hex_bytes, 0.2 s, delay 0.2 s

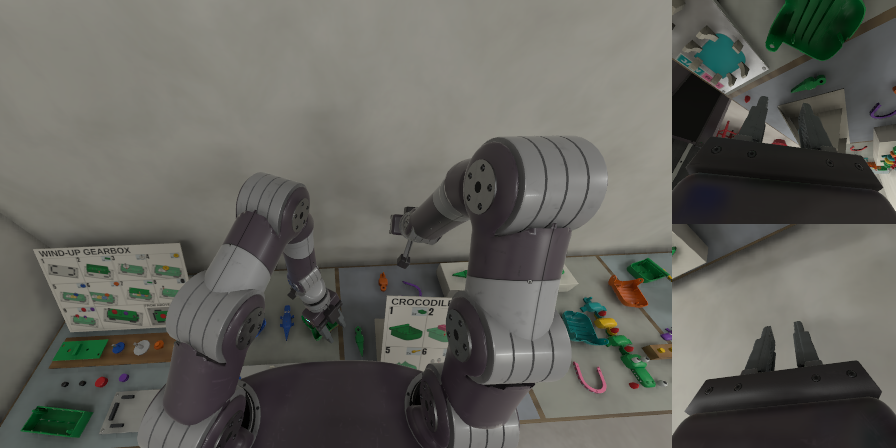R 190 565 480, 7 76 65, -99 0 11, 29. L -5 754 255, 32 91 -26, 63 0 78, 44. Base. Head -2 49. Camera 892, 0 76 65, 100 0 0

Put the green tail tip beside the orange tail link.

800800800800800800B217F28BA8E28C08139B6877800800800800800
